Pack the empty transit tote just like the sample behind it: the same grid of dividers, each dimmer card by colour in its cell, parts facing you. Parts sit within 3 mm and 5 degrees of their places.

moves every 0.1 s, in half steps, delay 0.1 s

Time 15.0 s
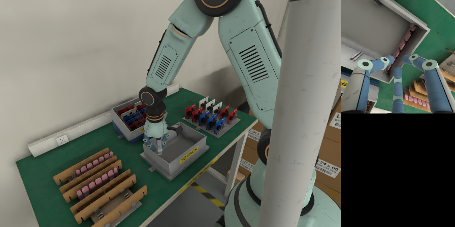C533 R487632390501600501428502431021t500482646i516509647m483509647e529498366

R484480491500514500500i499499500
R472492484500524500500i498499499
R461498480500532500500
R457500478499534502500
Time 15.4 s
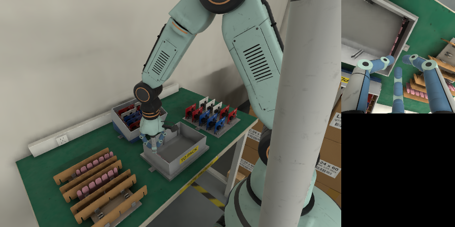C533 R482628388501600501419502441020t500482646i516509647m484509647e530497364

R458500477499536502500
R458500477499536502500
R457500478499536502500
R456500476500536500500
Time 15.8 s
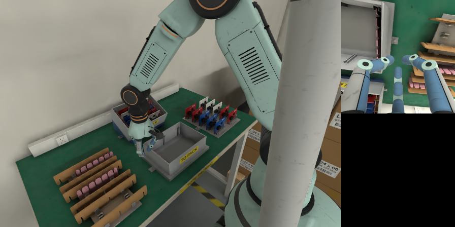C533 R473628383501600501406501465020t500482646i515509646m485509647e525499363

R456502476500536500500
R456500476501536503500
R457500478501536503500
R457500478499536502500
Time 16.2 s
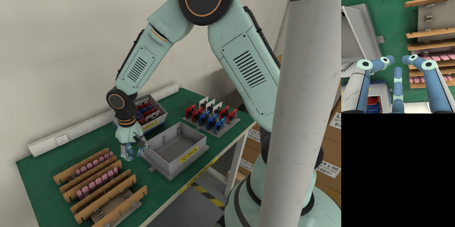C533 R463628377501600501400501492020t500482646i515509646m485509647e520502361

R458500477499534502500
R456500476499536502500
R455500477499536502500
R459500479500536500500
